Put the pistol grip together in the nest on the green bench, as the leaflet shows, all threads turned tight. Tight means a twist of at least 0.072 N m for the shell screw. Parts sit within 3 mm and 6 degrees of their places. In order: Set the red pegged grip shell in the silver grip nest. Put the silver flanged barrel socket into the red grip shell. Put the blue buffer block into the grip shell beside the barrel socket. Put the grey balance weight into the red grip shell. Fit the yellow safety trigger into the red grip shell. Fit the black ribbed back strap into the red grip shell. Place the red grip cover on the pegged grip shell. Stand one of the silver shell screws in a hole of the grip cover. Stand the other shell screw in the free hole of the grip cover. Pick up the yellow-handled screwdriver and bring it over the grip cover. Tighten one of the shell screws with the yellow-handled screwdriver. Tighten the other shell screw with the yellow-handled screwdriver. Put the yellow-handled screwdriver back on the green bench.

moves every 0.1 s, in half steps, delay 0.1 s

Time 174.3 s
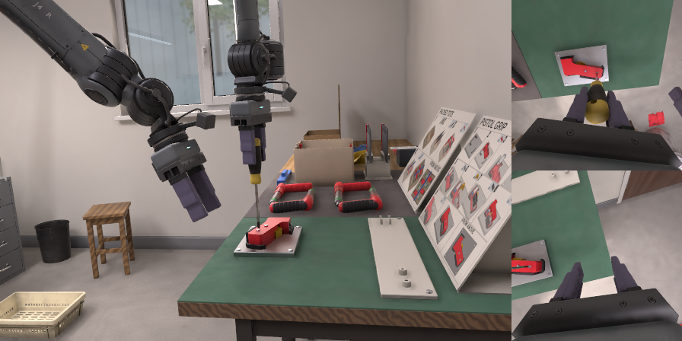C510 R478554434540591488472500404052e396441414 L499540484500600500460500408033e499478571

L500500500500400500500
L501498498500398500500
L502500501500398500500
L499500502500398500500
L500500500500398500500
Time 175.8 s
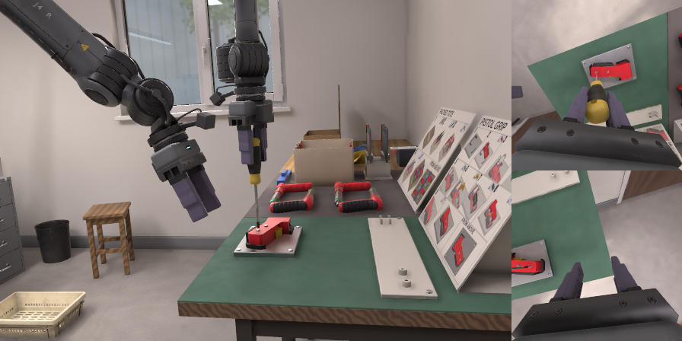C510 R478554434540591488472500404052e396441414 L498540485500600500557500582033e498478572

L501500498501400498500
L502500499500406500500
L498504499500442500500
L498510501500488500500
L500506500500542500500
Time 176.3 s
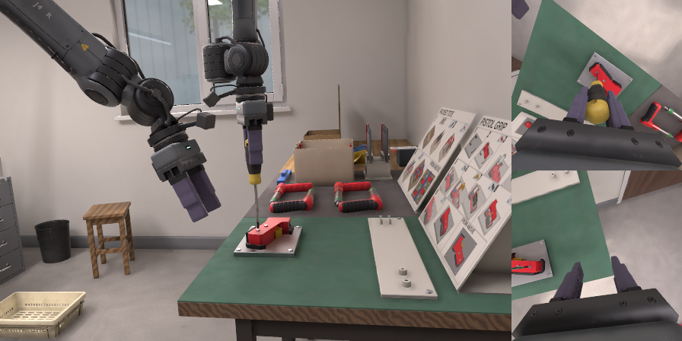C510 R478554434540591488472500404052e396441414 L498541485500600500477500597033e496478566

L502502501500584500500
L502502501500602500500
L501502502500604500500
L500502500501604498500
L500502500501604498500
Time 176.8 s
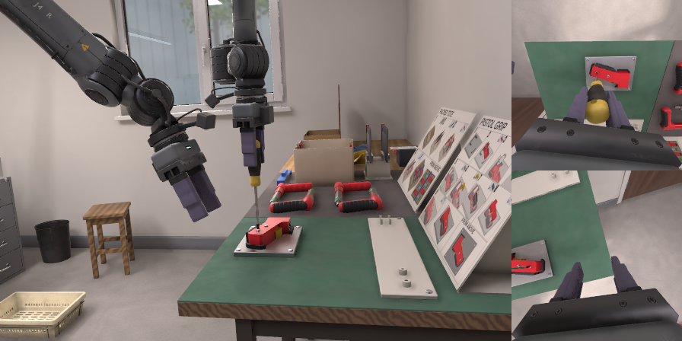C510 R478554434540591488472500404052e396441414 L499541485499600500547501588033e496478571

L500502500501604498500
L502502501501604498500
L502502501501604498500
L502502501501604498500
L500502500501604498500
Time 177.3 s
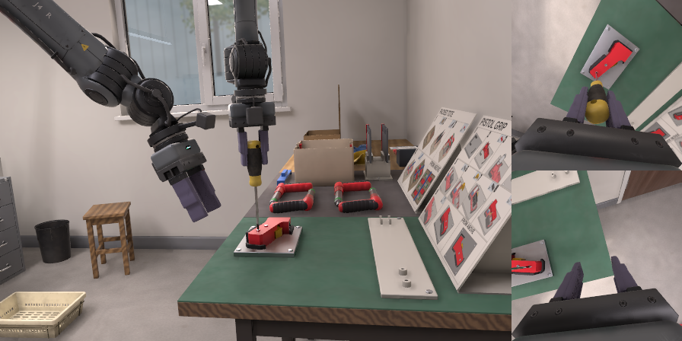C510 R478554434540591488472500404052e396441414 L499542485499600500600501508033e497478574

L502502501501602498500
L502502501501602498500
L502502501500604500500
L502502499501604498500
L501502498501602498500
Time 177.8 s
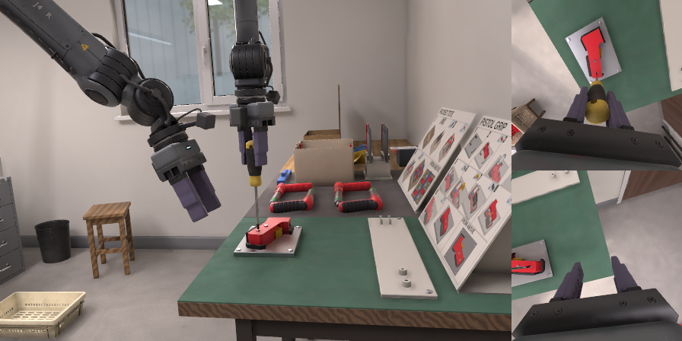C510 R478554434540591488472500404052e396441414 L499542485499600500560501420033e498478574

L501502498501602498500
L500502500498604499500
L500502500498604499500
L500502500499602498500
L501502498501602498500
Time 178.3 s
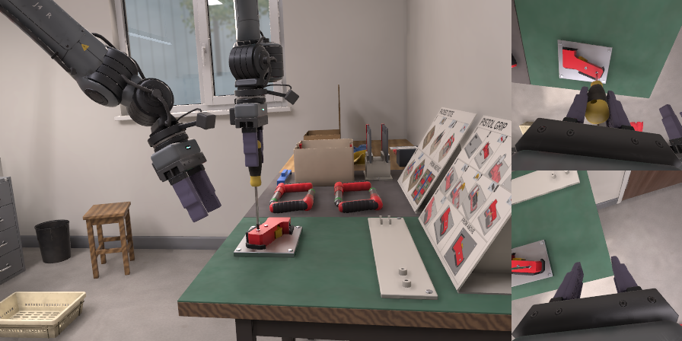C510 R478554434540591488472500404052e396441414 L499542485500600500466500406033e499478571

L501502498500604500500e512498483
L500502500500604500500
L500502500498596499500
L500502500500558500500
L500502500501518498500
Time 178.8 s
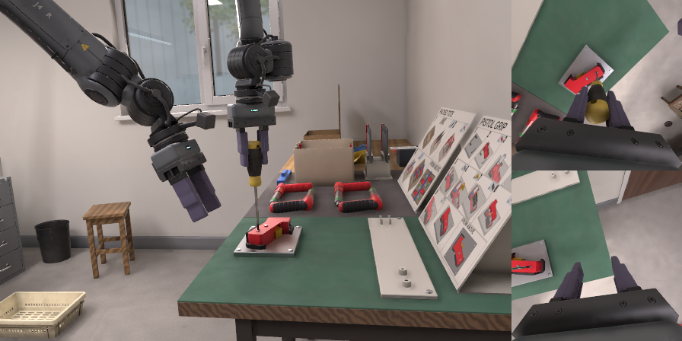C510 R478554434540591488472500404052e396441414 L498542484500600500403500476033e502477565

hold
hold
L500496500500490500500
L500492500500476500500
L501492498500442500500
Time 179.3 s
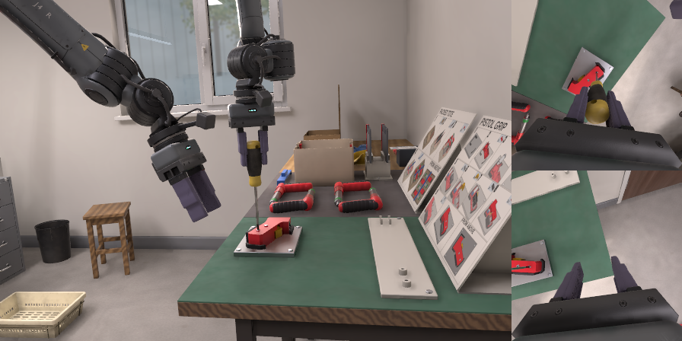C510 R478554434540591488472500404052e396441414 L498541485500600500402500482033e502477565

L501496498500412500500
L500500500500400500500
L500500500501398498500
L502500501499398498500
L500498500498398499500
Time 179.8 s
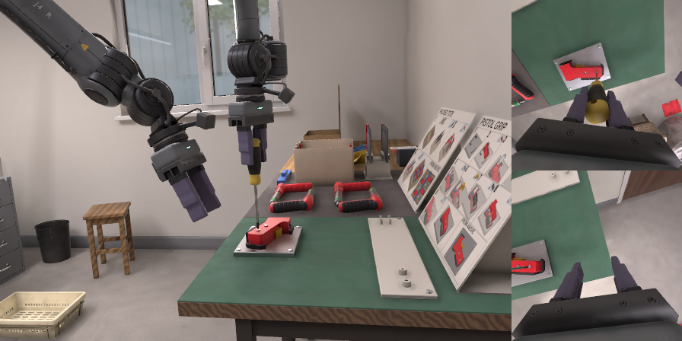C510 R478554434540591488472500404052e396441414 L498541484500600501443501418033e499478569

L501500502500398500500
L500500500500400500500
L501500498500400500500
L500500500500398500500
L500498500500398500500
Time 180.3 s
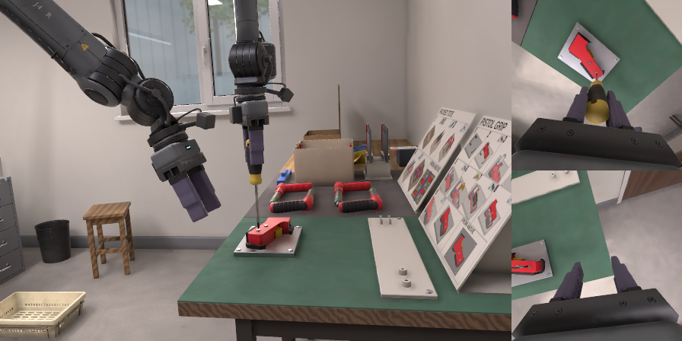C510 R478554434540591488472500404052e396441414 L499541485500600500536500407033e498478574

L500498500500400500500
L500500500501398498500
L500500500501398498500
L502500501500398500500
L499500502500398500500
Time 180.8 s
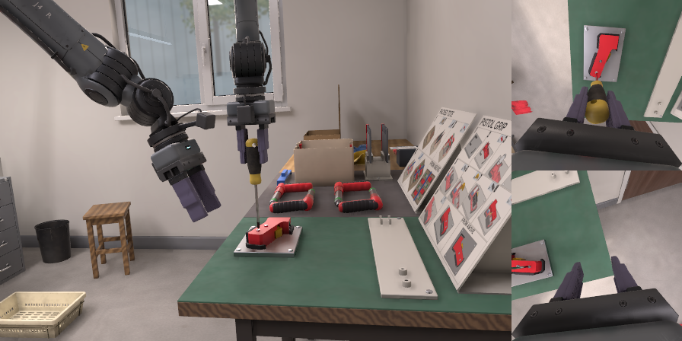C510 R478554434540591488472500404052e396441414 L499540485500600500598500479033e498478575

L498500501500400500500
L500500500500400500500
L501500498500398500500
L499498498500398500500
L498498499501398498500
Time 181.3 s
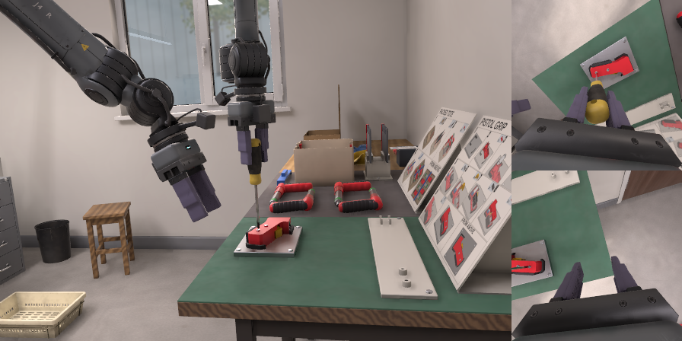C510 R478554434540591488472500404052e396441414 L499541485500600500572500569033e498478573

L499500502501398498500
L500500500500400500500
L501500498500406500500
L500506500500442500500e487500479
L500508500500488500500
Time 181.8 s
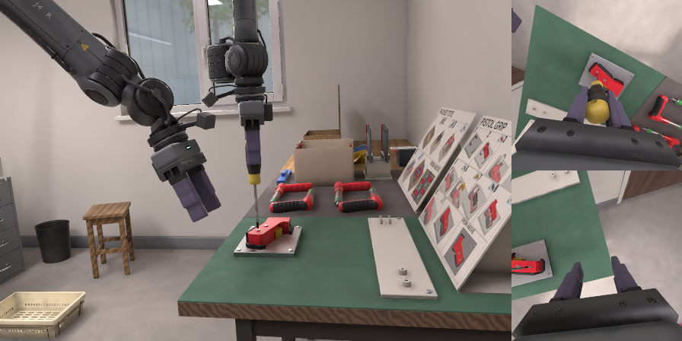C510 R478554434540591488472500404052e396441414 L498541485500600500484500599033e497478568

L498506501500542500500
L502502501500584500500
L502502501500602500500
L502502501501604498500
L500502500501604498500
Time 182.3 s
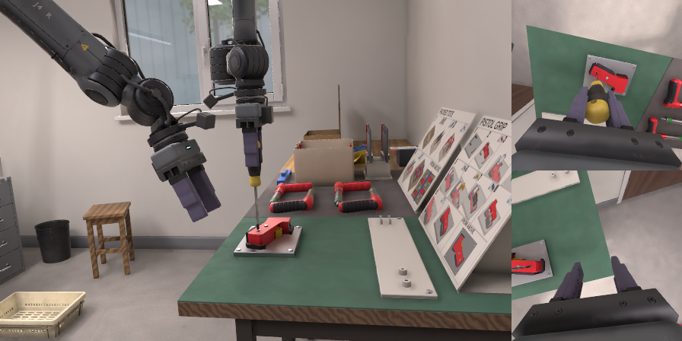C510 R478554434540591488472500404052e396441414 L498542485499600500528500596033e496478570

L502502501500604500500
L502502501501604498500
L502502501501604498500
L502502501501604498500
L502502501501604498500
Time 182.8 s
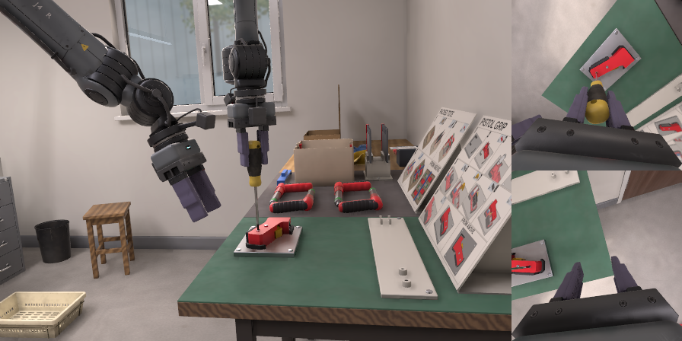C510 R478554434540591488472500404052e396441414 L498542485499600500596501527033e497478574

L502502501501604498500
L502502501501602498500
L502502499500602500500
L501502498501604498500
L500502500499604498500
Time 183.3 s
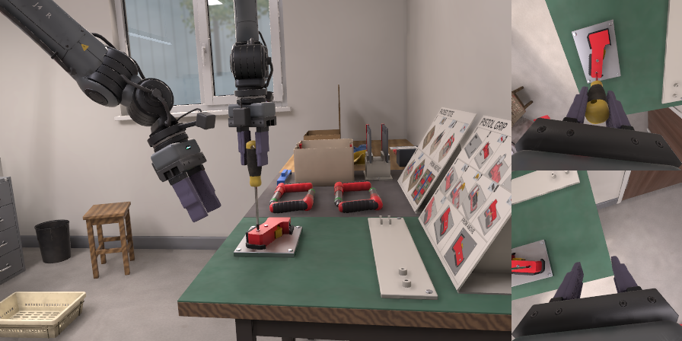C510 R478554434540591488472500404052e396441414 L499542485499600500575501434033e497478574

L502502501498604499500
L501502498500602500500
L501502498501602498500
L500502500499604498500
L500502500498604499500
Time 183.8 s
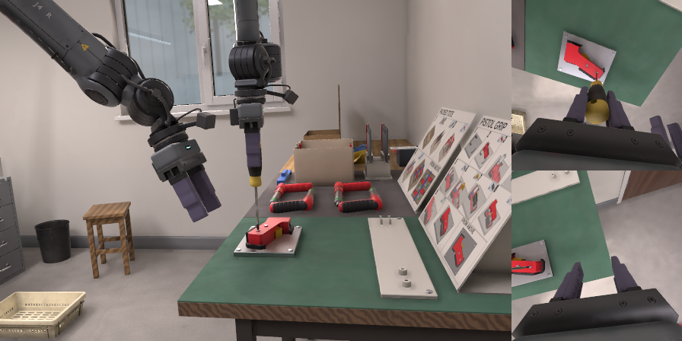C510 R478554434540591488472500404052e396441414 L499542484499600501485501401033e499478571

L501502498500604500500
L499502498501602498500
L498502499498602499500
L500502500498596499500e524496484
L500502500498560499500
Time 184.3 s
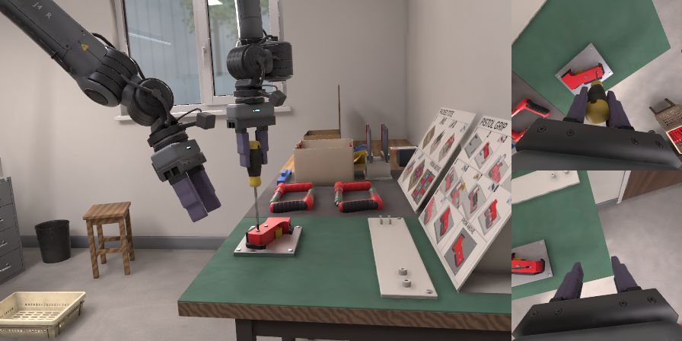C510 R478554434540591488472500404052e396441414 L498542484500600501409500459033e502477564

hold
L500502500500502500500
hold
hold
L500496500500488500500
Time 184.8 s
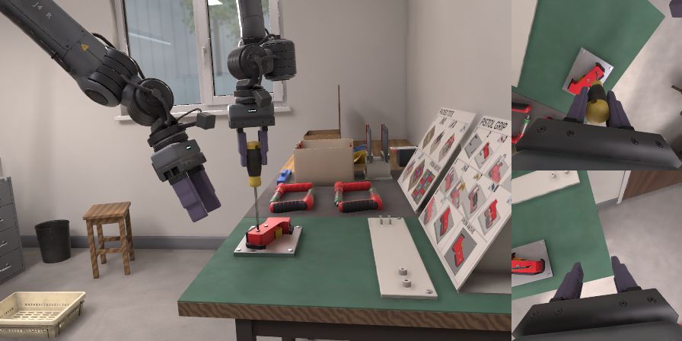C510 R478554434540591488472500404052e396441414 L498542485500600500401500485033e503477563

L501492498500474500500
L501492498500444500500
L501496498500412500500
L500500500500398500500
L500500500499398498500
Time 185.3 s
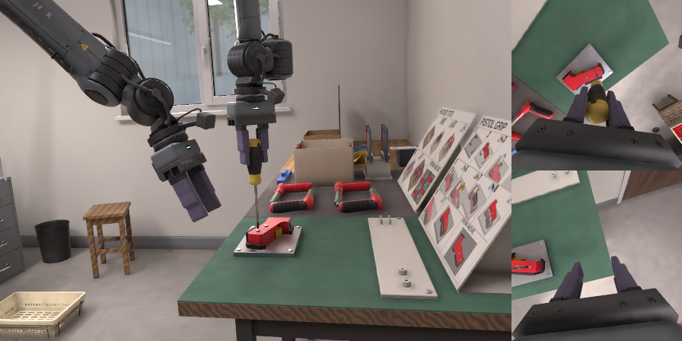C510 R478554434540591488472500404052e396441414 L498541484500600501416500446033e499478566

L502500501501400498500
L502498501500398500500
L500500500500398500500
L499500502498400499500
L500498500498398499500
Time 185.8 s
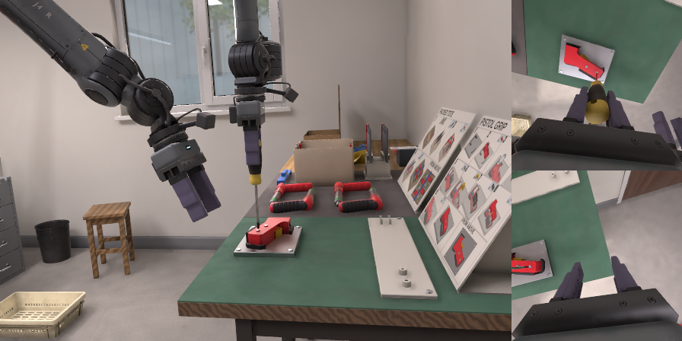C510 R478554434540591488472500404052e396441414 L499541484500600501498501400033e498478572

L502500501500398500500
L500500500500400500500
L500500500500398500500
L500500500500398500500
L500500500500398500500
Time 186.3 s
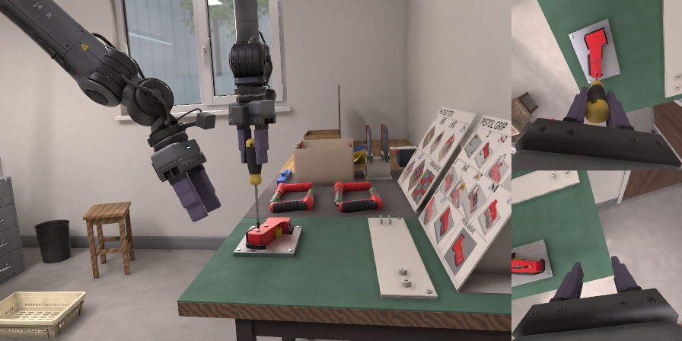C510 R478554434540591488472500404052e396441414 L499541485500600500582500443033e498478575

L500498500500398500500
L500498500500400500500
L500500500500400500500
L500500500500398500500
L498500499500398500500
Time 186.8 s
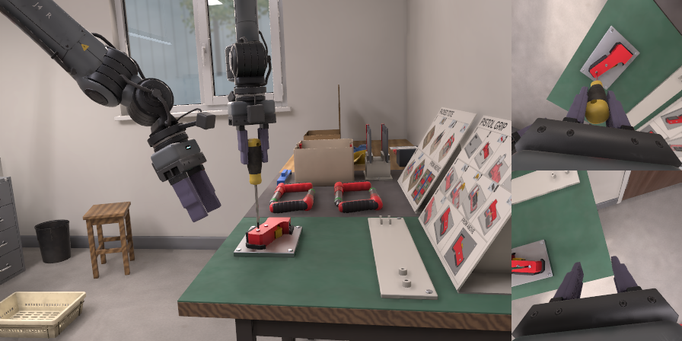C510 R478554434540591488472500404052e396441414 L499541485500600500593500536033e498478575

L498500499500398500500
L498500499500398500500
L500500500502400501500
L500500500502400501500
L501498498500406500500
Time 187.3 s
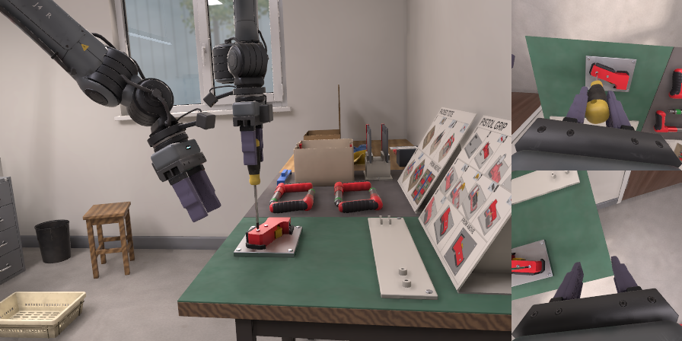C510 R478554434540591488472500404052e396441414 L498541485500600500522500598033e497478571

L500504500501442498500
L500510500501488498500
L500506500500542500500
L499502502500584500500
L501502502500602500500
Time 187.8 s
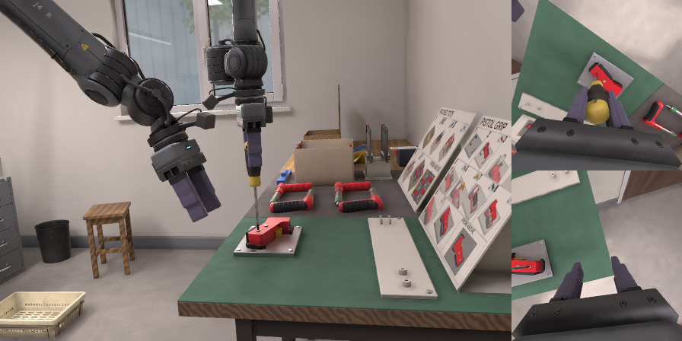C510 R478554434540591488472500404052e396441414 L498542484500600500491500600033e497478569

L500502500500604500500
L502502501501604498500
L500502500501604498500
L502502501500604500500
L502502501501604498500
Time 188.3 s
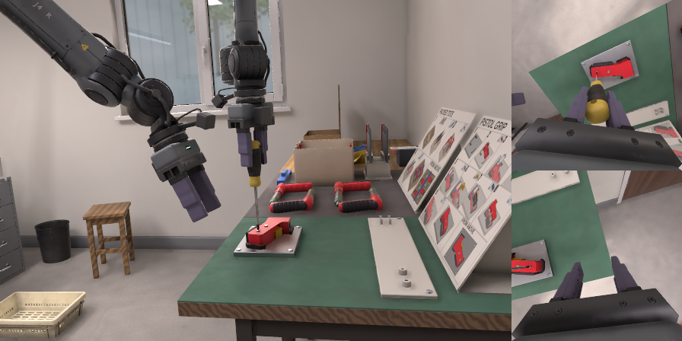C510 R478554434540591488472500404052e396441414 L498542485499600500578501563033e497478574

L500502500501604498500
L502502501501604498500
L500502500501604498500
L502502501501602498500
L502502501501602498500
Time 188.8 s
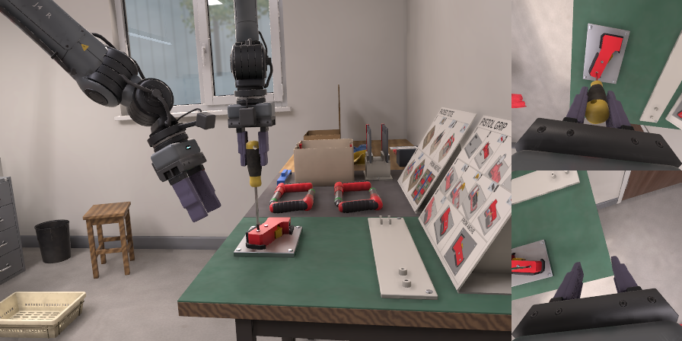C510 R478554434540591488472500404052e396441414 L498542485499600500595501468033e498478575

L502502501500604500500
L501502498501604498500
L500502500501604498500
L502502501500604500500
L500502500499602498500
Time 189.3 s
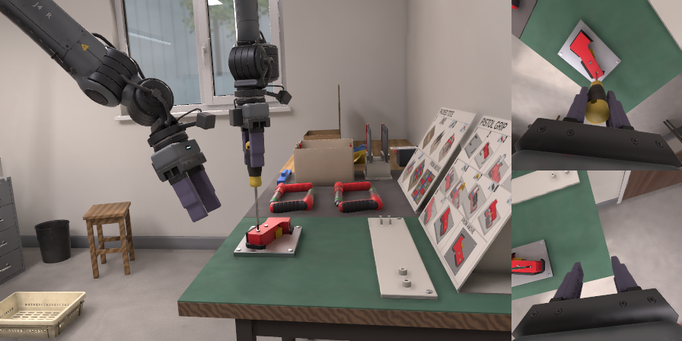C510 R478554434540591488472500404052e396441414 L499542484499600501525501403033e498478572

L500502500499602498500e512500489
L501502498500604500500
L500502500500604500500
L500502500500602500500
L500502500498604499500
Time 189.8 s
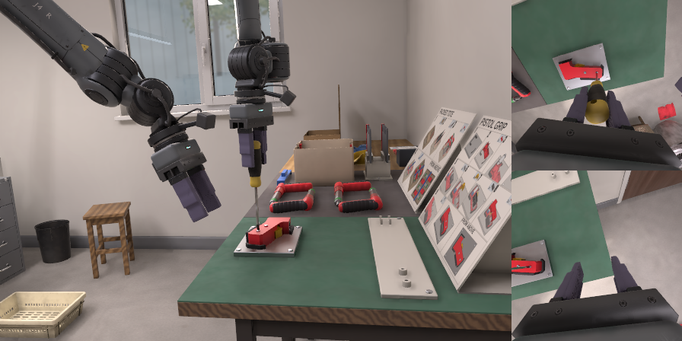C510 R478554434540591488472500404052e396441414 L499542484499600501432500427033e500478567

L500502500498596499500e524496484
L500502500499558498500
L500502500499520498500
L501502498500502500500
hold
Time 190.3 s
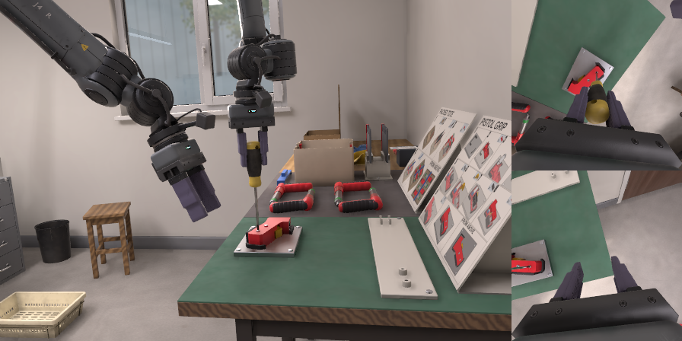C510 R477554434540591488472500404052e396441414 L498542485500600500401500485033e504477563

L500502500
hold
L500496500500488500500
L501492498500474500500
L501492498500444500500
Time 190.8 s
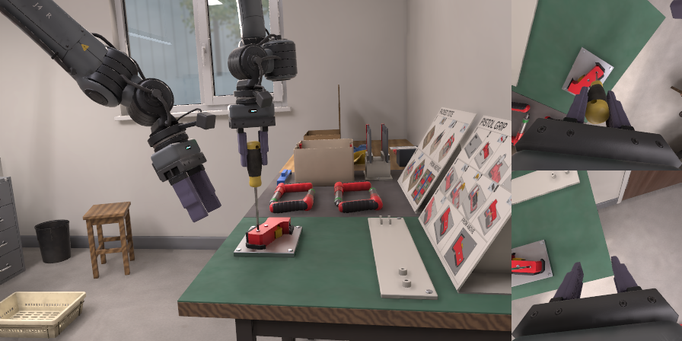C510 R478554434540591488472500404052e396441414 L498542485500600500402500482033e503477563

L501496498501414498500
L500500500501400498500
L500500500498398499500
L502500501498398499500
L502500501500398500500
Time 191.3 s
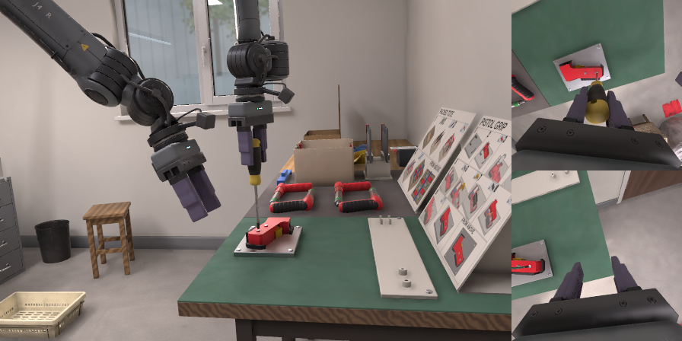C510 R478554434540591488472500404052e396441414 L498541484500600500443500418033e499478568

L500498500500398500500
L499500502500398500500
L500500500500398500500
L500500500501400498500
L500498500501400498500
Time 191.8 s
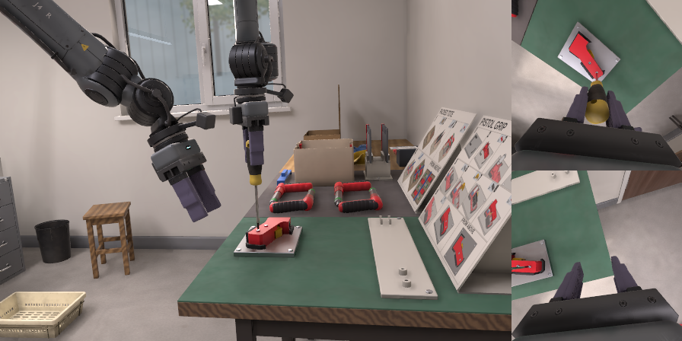C510 R478554434540591488472500404052e396441414 L499541485499600500537501407033e498478573

L502498501498398499500
L500500500498398499500
L499500502500398500500
L500500500500400500500
L500500500500400500500
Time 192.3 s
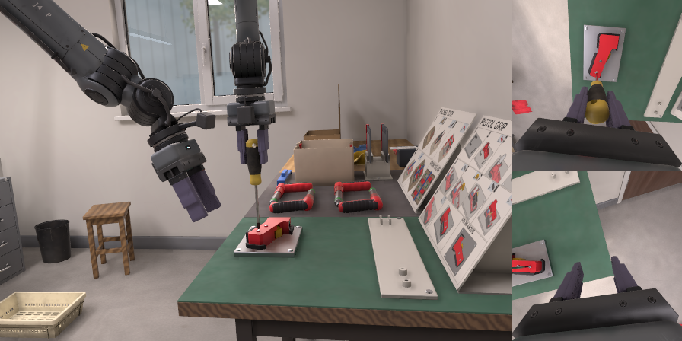C510 R478554434540591488472500404052e396441414 L499541485500600500598500479033e498478575

L500500500500398500500
L500500500500398500500
L498500499500398500500
L498498499500398500500
L498498499500400500500e496498478
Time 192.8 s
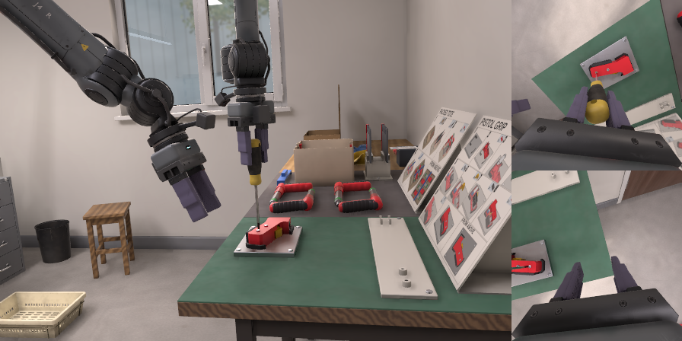C510 R478554434540591488472500404052e396441414 L499541485500600500572500569033e498478574

L500500500500400500500
L500500500500398500500
L501500498500406500500
L500506500501442498500
L500508500500488500500
